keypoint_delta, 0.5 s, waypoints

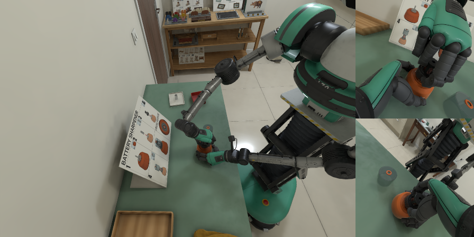R 67 777 474, 0 100 -2, 99 0 13, 37, tips 15 21 124, 24 73 125, 5 73 125, -10 43 56, -22 41 51. L 69 837 465, -38 57 73, 89 0 46, 79, tips 16 2 124, 25 -91 126, 6 -93 126, -10 -43 56, -22 -41 51. Base. Camera 860, -8 76 64, 99 10 0

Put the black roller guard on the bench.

R496425504515500504485500502t503526492i498485496m500487496r500500500l501500500 L500500500487500493512500506t502455495i498523499m500521498r500500500l501501501 B500500500
